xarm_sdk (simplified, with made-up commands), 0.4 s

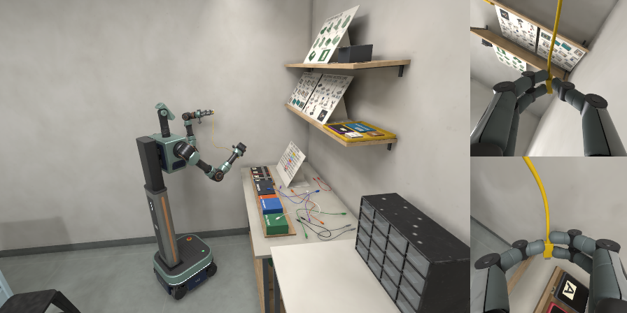R 648 -104 1005, 37 70 -61, 89 -8 44, 5, tips 0 -13 129, 12 9 130, -12 11 131. L 510 20 1423, 59 -80 10, 78 52 -35, 2, tips 0 11 145, 12 -8 146, -12 -8 146. Base. Camera -717 -1699 1800, 60 72 -35, 74 -66 -8
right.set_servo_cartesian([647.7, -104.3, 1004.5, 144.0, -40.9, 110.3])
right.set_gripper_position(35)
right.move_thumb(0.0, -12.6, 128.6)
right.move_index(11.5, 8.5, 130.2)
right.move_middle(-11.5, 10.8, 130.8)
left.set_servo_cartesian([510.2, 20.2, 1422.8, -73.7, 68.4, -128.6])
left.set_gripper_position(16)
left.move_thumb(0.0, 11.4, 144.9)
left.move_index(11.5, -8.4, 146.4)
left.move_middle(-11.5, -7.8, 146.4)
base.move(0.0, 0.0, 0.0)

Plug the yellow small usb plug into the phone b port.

right.set_servo_cartesian([641.5, -131.2, 967.9, 149.5, -26.8, 116.5])
right.set_gripper_position(0)
right.move_thumb(0.0, -2.0, 122.4)
right.move_index(11.5, -0.3, 125.4)
right.move_middle(-11.5, 1.5, 125.3)
left.set_servo_cartesian([446.8, 22.4, 1340.6, -60.5, 61.5, -126.9])
left.set_gripper_position(0)
left.move_thumb(0.0, -6.4, 136.1)
left.move_index(11.5, 6.0, 139.5)
left.move_middle(-11.5, 6.5, 139.6)
base.move(-0.1, 0.0, 0.0)
